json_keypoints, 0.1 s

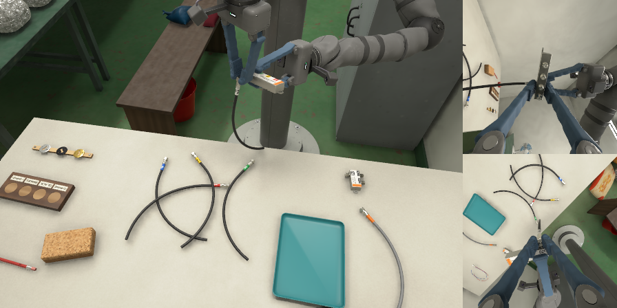R 661 -72 300, 4 -2 -100, -65 -76 -1, 9. L 637 -42 282, 73 -63 25, -29 4 96, 16. Camera 1228 13 753, -61 -13 -78, -16 99 -4
{"right": {"points": [655.7, -69.0, 420.1, 670.3, -61.0, 300.4, 651.6, -83.0, 300.1]}, "left": {"points": [548.9, 34.2, 252.4, 631.5, -41.1, 299.7, 642.1, -42.5, 264.9]}}

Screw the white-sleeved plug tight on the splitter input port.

{"right": {"points": [656.0, -69.0, 420.1, 669.1, -62.4, 300.3, 652.8, -81.6, 300.1]}, "left": {"points": [549.4, 33.7, 252.5, 634.3, -41.6, 293.0, 640.3, -42.5, 273.4]}}
